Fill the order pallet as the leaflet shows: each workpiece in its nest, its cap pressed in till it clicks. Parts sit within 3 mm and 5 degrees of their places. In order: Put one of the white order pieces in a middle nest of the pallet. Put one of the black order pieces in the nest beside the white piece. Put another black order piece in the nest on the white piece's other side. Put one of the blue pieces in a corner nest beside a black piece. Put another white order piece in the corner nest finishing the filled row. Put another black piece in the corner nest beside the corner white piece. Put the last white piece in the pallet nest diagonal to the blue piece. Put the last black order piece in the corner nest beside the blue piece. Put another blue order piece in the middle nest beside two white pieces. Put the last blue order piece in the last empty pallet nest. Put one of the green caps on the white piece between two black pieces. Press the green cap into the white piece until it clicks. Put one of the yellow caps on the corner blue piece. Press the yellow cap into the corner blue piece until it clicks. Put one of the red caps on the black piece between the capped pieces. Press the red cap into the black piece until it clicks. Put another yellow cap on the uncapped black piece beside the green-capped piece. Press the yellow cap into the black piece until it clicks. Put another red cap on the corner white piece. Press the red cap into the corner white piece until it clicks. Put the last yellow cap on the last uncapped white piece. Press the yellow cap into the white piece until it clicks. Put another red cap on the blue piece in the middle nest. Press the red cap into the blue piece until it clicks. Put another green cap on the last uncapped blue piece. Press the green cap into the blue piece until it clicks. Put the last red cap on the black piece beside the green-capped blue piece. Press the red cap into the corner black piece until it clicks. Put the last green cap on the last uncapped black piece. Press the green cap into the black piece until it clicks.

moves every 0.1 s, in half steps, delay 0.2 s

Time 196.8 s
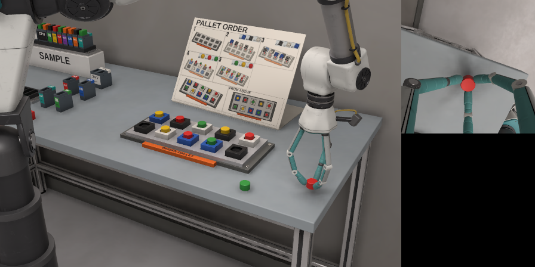C527 R564659502500600500433500425021t500483699i514508699m485509699e535508465

R397474593
R390488596
R388496598
R388498598
R390500598
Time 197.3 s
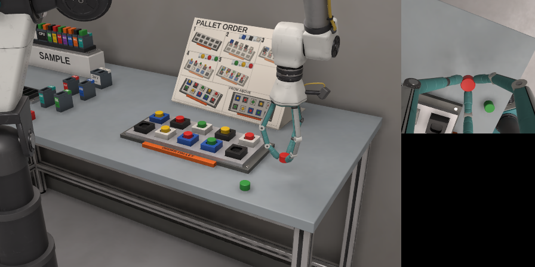C527 R545650519501600500434500425021t500483699i514508699m485509699e532498479

R393504594e502526574
R408512579e508538559
R431516559
R459514533
R479508514
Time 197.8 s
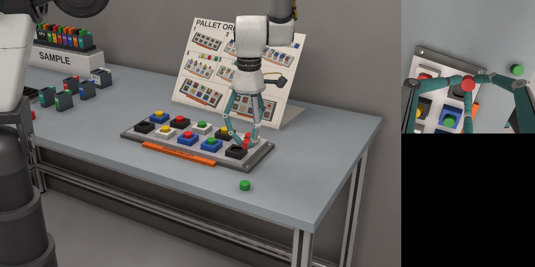C527 R525651538500600500434500425021t500483699i514508699m485509699e532501494

hold
hold
hold
hold
hold
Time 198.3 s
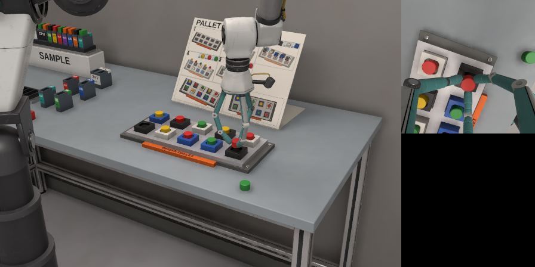C527 R521653541500600500434500425021t500483699i514508699m485509699e532503496

hold
R496498496
hold
hold
R498498496
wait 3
R496500498
R496504498i492495497m510494496
R496510498
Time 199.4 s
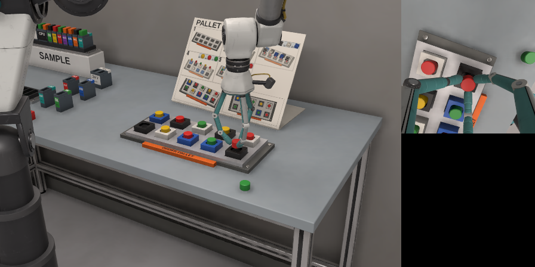C527 R521653540500600500434500425021t500483699i514508699m485509699e532503496

R498512500
R498514500
R498512500
hold
hold
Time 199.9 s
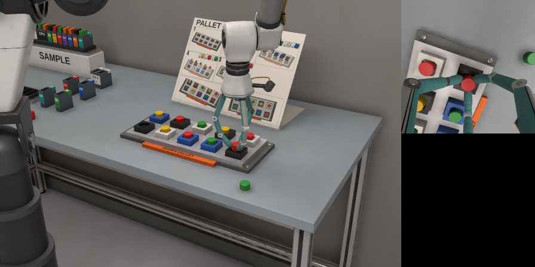C527 R521656541500600500434500425021t500483699i515508699m485509699e533506496

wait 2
Rt500504499i496498499m505497499
R498496498t500501500i500500501m500500501
Rt500499500i501500500m499501500
R496496498t500498500i501501500m499501500
R496494498t500497500i502501499m498501499
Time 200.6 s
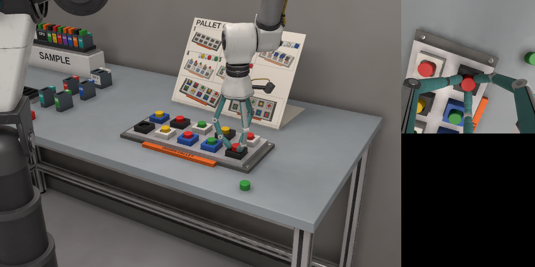C527 R521656541500600500434500425023t500482699i516509700m485509700e533506496

R496490498t500497500m498501500
R494480496t500492500i507504500m492504500
R491474489t500487500i512507500m488506500
R474474472t500489500i511507500m489506500
R459484455
